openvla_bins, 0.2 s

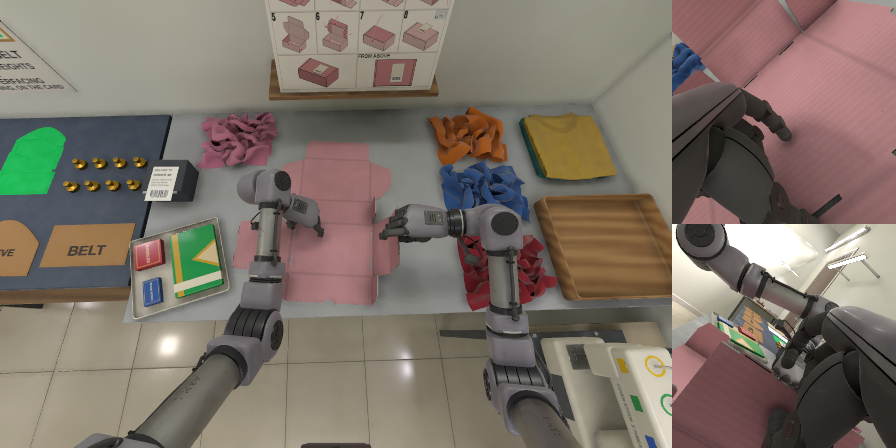R 133 34 666, -60 27 76, -80 -25 -54, 24, tips 15 20 108, 23 74 110, 5 43 74, -11 40 66, -27 37 59. L -85 16 804, 1 37 93, -98 -16 7, 50, tips 15 0 125, 24 -86 125, 5 -43 73, -11 -41 65, -27 -38 59. Base. Head 0 69. Camera 1571, 0 -36 -93

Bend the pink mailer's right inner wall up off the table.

140 144 125 128 129 128 63 128 127 128 128 128 128 128 128 128 128 128 128 128 128 128 128 128 128 128 128 128 147 128 128 128 128 128 128 128 128 128 128 128 128 128 128 128 128 128 128 128 128
